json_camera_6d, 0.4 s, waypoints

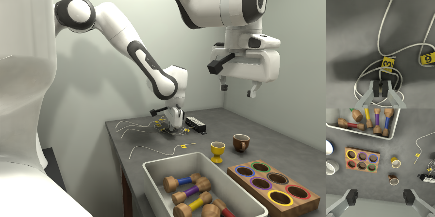R 205 -53 596, -1 96 29, -55 -25 80, 80. L 37 88 1016, -12 96 27, -20 -29 94, 4. Camera 404, 1 -96 -29
{"right": {"position": [0.205, -0.053, 0.596], "rotation": [-0.838, 0.155, -0.523, -0.545, -0.250, 0.800], "gripper": 0.080}, "left": {"position": [0.037, 0.088, 1.016], "rotation": [-0.972, -0.059, -0.229, -0.203, -0.290, 0.935], "gripper": 0.004}}

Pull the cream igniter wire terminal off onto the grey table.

{"right": {"position": [0.205, -0.053, 0.596], "rotation": [-0.838, 0.155, -0.523, -0.546, -0.250, 0.800], "gripper": 0.080}, "left": {"position": [0.028, 0.094, 1.023], "rotation": [-0.984, -0.109, -0.142, -0.105, -0.296, 0.949], "gripper": 0.000}}
